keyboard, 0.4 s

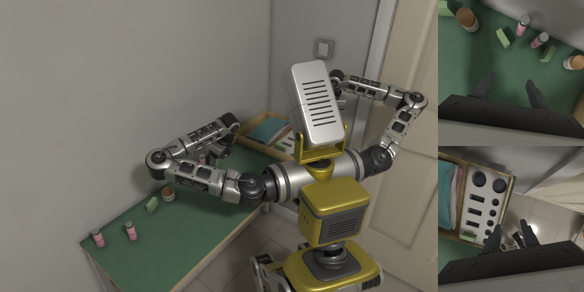R 443 704 1214, 3 98 17, 98 1 -21, 40. L -54 750 1005, -28 94 19, 54 0 84, 66. Base. Camera 886, -3 56 83, 100 6 0

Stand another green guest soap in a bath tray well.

L> a73 f1 s49 q3
